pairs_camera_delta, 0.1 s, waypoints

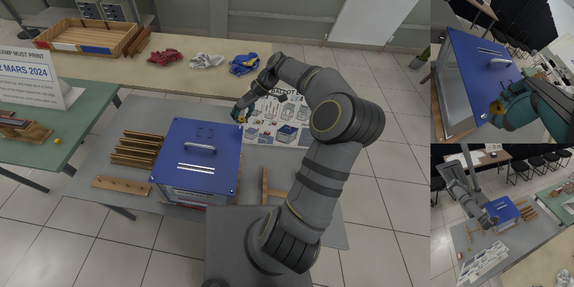R 102 -95 685, 0 57 82, -95 27 -18, 21, tips 13 23 104, 18 58 105, 3 56 105. Base. Head 0 56. Camera 819, 0 -56 -83

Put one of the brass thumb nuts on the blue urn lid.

position x=-1 y=+7 z=+16 rotation rx=+0.5 ry=+0.1 rz=+0.2 grip=-14 thumb thumb_x=+2 thumb_y=+17 thumb_z=-6 index index_x=-1 index_y=-11 index_z=-3 middle middle_x=+1 middle_y=-5 middle_z=-2 | base forward=+1 left=+0 turn_left=+0.0 | head pan=-0.7 tilt=-0.1
